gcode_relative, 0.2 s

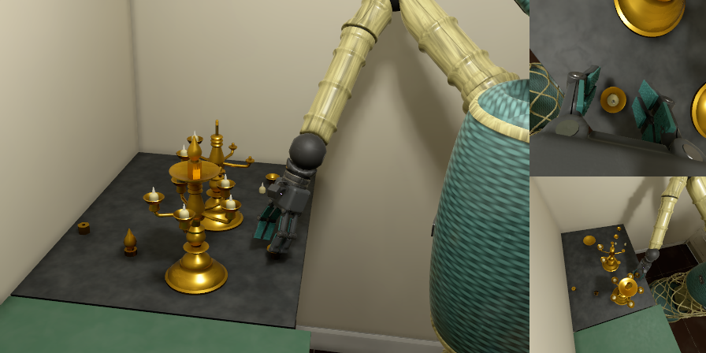R 576 -71 55, 21 34 -91, 84 -54 -1, 63. Camera 98 1031 772, 38 -83 -42, -90 -43 3

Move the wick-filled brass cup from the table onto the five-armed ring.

G91 G1 X0.1 Y-0.1 Z-0.3 A0.0 B0.0 C0.0 S63.8
